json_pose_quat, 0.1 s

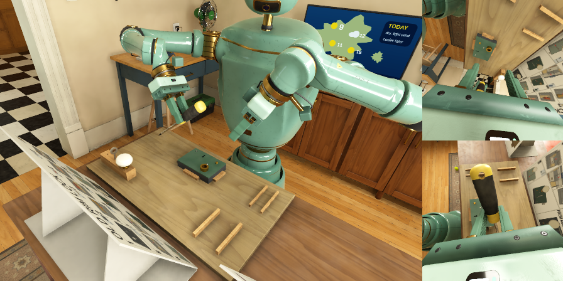R 481 -24 197, 14 66 -74, 98 2 20, 26. L 468 159 230, 8 -49 -87, 99 16 0, 58. Base. Camera 938 426 551, -66 -50 -56, -62 78 4
{"right": {"position": [0.481, -0.024, 0.197], "rotation": [0.184, -0.627, -0.690, -0.312], "gripper": 0.026}, "left": {"position": [0.468, 0.159, 0.230], "rotation": [0.196, 0.625, 0.737, -0.167], "gripper": 0.058}, "base": [0.000, 0.000, 0.000]}

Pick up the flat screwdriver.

{"right": {"position": [0.481, -0.020, 0.199], "rotation": [0.193, -0.632, -0.680, -0.318], "gripper": 0.000}, "left": {"position": [0.468, 0.137, 0.245], "rotation": [0.192, 0.482, 0.824, -0.227], "gripper": 0.056}}
